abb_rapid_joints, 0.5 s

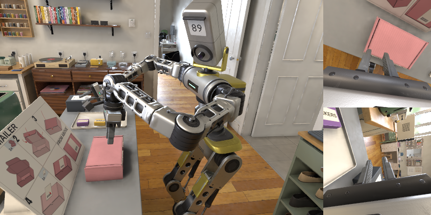R joints 98 64 -122 89 -5 -19 17, 641 -386 113, 94 5 -34, 34 2 94, 25. L joints 88 37 -71 92 82 -103 57, 503 177 166, 14 1 -99, 7 -100 0, 30. Torso joints 399. Base. Camera 508 841 574, -26 -88 -40, -96 27 4
T_ROB_R: MoveAbsJ [98.3,63.9,-122.1,89.1,-4.9,-19.1,17.0], vmax, fine, tool0;
T_ROB_R: g_MoveTo 25.4;
T_ROB_L: MoveAbsJ [87.5,37.2,-71.4,92.4,81.6,-102.9,56.8], vmax, fine, tool0;
T_ROB_L: g_MoveTo 30.0;
Set_torso [399.1];
Set_base [0.0,0.0,0.0];

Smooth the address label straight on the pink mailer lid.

T_ROB_R: MoveAbsJ [98.5,64.0,-122.2,89.2,-4.8,-19.0,16.9], vmax, fine, tool0;
T_ROB_L: MoveAbsJ [87.5,37.1,-71.4,92.4,81.6,-102.9,56.8], vmax, fine, tool0;
Set_base [0.0,-0.1,-10.3];
